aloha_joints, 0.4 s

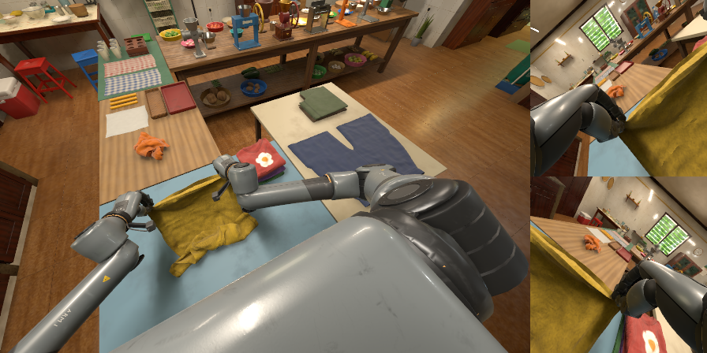R joints 23 45 -63 117 -11 -64 75, 522 -65 186, 26 3 -96, 95 14 27, 0, tips 15 51 118, 24 53 123, 6 59 124, -13 52 121. L joints 2 60 -41 122 -4 -45 66, 518 211 183, 26 -4 -96, -96 13 -26, 0, tips 16 -43 122, 24 -56 125, 6 -57 125, -13 -50 121. Torso joints 766. Base. Camera 113 -32 748, 49 -25 -83, -46 -89 0
[0.039, 1.055, -0.723, 2.122, -0.068, -0.783, 1.159, 0.00, 0.016, -0.043, 0.122, 0.024, -0.056, 0.125, 0.006, -0.057, 0.125, -0.013, -0.050, 0.121, 0.406, 0.783, -1.103, 2.037, -0.186, -1.114, 1.317, 0.00, 0.015, 0.051, 0.118, 0.024, 0.053, 0.123, 0.006, 0.059, 0.124, -0.013, 0.052, 0.121, 0.766, 0.000, 0.000, 0.000]

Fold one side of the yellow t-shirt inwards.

[-0.028, 1.117, -0.618, 2.241, -0.116, -0.780, 1.200, 0.00, 0.021, -0.070, 0.108, 0.022, -0.036, 0.116, 0.006, -0.047, 0.120, -0.013, -0.051, 0.121, 0.414, 0.828, -1.078, 2.157, -0.253, -1.164, 1.337, 0.00, 0.021, 0.067, 0.109, 0.023, 0.039, 0.116, 0.006, 0.049, 0.120, -0.013, 0.053, 0.121, 0.765, 0.000, 0.000, 0.000]
